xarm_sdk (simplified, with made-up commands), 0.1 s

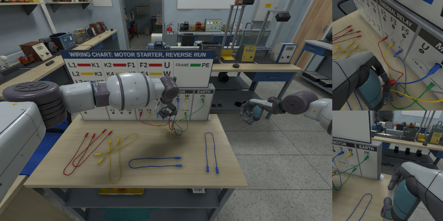R 732 -411 1018, 3 42 -91, 100 -8 0, 12, tips 24 35 133, 26 81 135, 8 54 93. L 803 -29 977, 15 -52 -84, -27 -84 47, 0, tips 25 -43 133, 27 -68 136, 9 -56 78. Base. Head 0 38. Camera 161 0 1521, 79 0 -62, 0 -100 0
right.set_servo_cartesian([731.7, -411.2, 1018.3, -179.8, -25.1, 85.3])
right.set_gripper_position(87)
right.move_thumb(24.2, 34.9, 133.1)
right.move_index(25.8, 81.2, 135.3)
right.move_middle(8.0, 53.9, 92.9)
left.set_servo_cartesian([803.0, -29.3, 977.4, 150.8, -15.2, -9.3])
left.set_gripper_position(0)
left.move_thumb(24.8, -43.2, 133.3)
left.move_index(27.3, -68.1, 136.2)
left.move_middle(8.7, -56.0, 78.0)
base.move(0.0, 0.0, 0.0)
head.move(0.0, 38.0)

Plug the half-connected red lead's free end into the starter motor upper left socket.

right.set_servo_cartesian([731.5, -411.2, 1017.7, -179.7, -25.1, 85.3])
right.set_gripper_position(91)
right.move_index(26.0, 81.1, 135.5)
right.move_middle(8.0, 53.9, 93.0)
left.set_servo_cartesian([836.0, -24.3, 987.0, 148.2, -14.6, 7.2])
left.move_thumb(28.8, -60.6, 124.1)
left.move_index(30.4, -51.3, 126.1)
left.move_middle(8.7, -55.6, 77.7)
base.move(0.1, 0.0, 0.0)
